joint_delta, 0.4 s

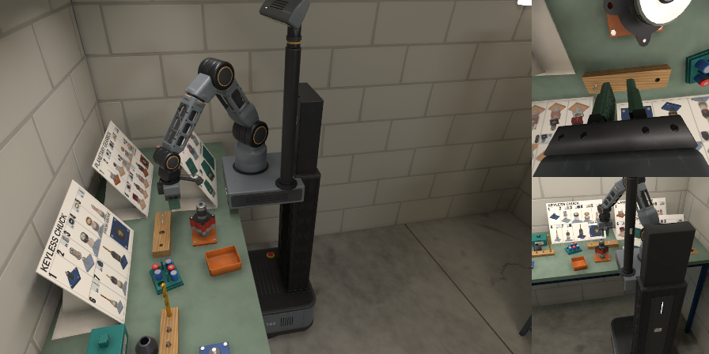R joints -36 24 117 1 39 31, 380 235 139, -1 0 -100, -9 100 0, 22. Torso joints 583. Base. Camera 253 1312 915, -16 -83 -54, -98 19 1

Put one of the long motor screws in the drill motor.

R564583428495483159500 B500500500
